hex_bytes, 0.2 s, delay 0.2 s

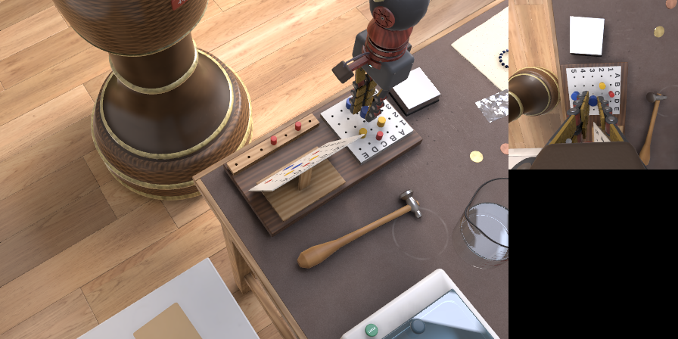R 180 884 561, -2 100 0, 54 1 -84, 17. Camera 970, -3 90 44, 100 3 0

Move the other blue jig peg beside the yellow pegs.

8027FC82E800800800E82
